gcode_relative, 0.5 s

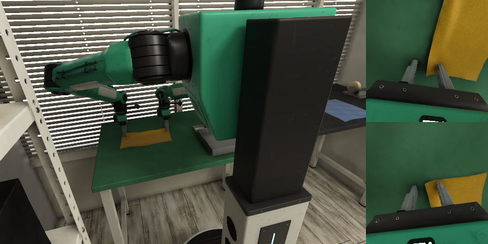R 596 161 15, -7 0 -100, -100 0 7, 44. L 598 398 15, -6 -1 -100, -100 -2 6, 44. Base. Camera -468 299 580, 87 -20 -45, -24 -97 -3

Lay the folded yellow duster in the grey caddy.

T1 G91 G1 X-20.6 Y-0.8 Z-0.5 A-0.1 B0.2 C0.0 S0.4
T2 G91 G1 X-20.6 Y-0.4 Z-0.4 A-0.1 B0.2 C0.0 S0.3
